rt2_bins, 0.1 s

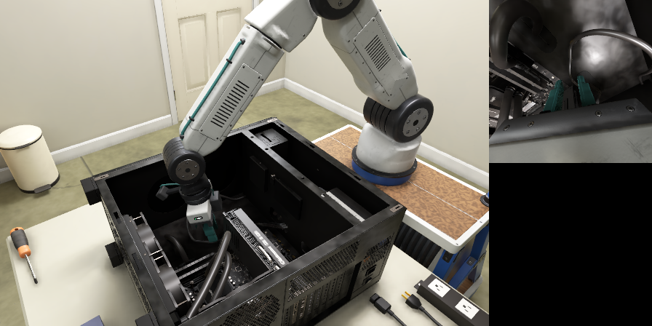R 767 -127 82, -17 11 -98, -56 -83 0, 28. Camera 1045 389 721, -47 -65 -60, -80 59 -1

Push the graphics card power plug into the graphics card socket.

0 128 128 128 128 128 128 190
